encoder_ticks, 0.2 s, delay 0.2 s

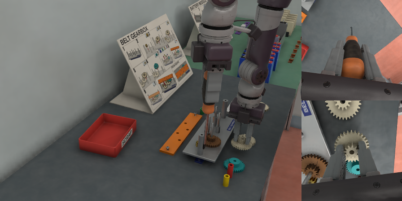R joints -50 46 27 99 -1 7 -38, 282 77 910, 0 0 -100, -100 1 0, 26. L joints 32 -4 30 107 0 47 -1, 323 356 1181, 0 0 -100, -53 85 0, 30. Torso joints 854. Base. Camera 127 1055 1541, 38 -79 -47, -90 -45 2
1477,2577,2359,3176,2036,2128,1613,26,2417,1998,2389,3267,2050,2587,2041,30,854,0,0,2048

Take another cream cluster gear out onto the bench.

1478,2647,2373,3126,2037,2090,1610,0,2417,1998,2389,3267,2050,2588,2041,21,854,0,0,2048
